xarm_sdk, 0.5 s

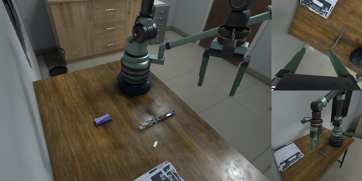R 223 298 246, 8 11 -99, -35 -93 -13, 80. Camera 654 137 552, -73 -14 -66, -24 97 6
arm.set_servo_cartesian([222.9, 298.4, 246.3, -172.6, -2.1, -21.2])
arm.set_gripper_position(850)

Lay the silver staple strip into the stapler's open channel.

arm.set_servo_cartesian([230.1, 287.4, 233.8, -172.8, -0.5, -34.8])
arm.set_gripper_position(797)
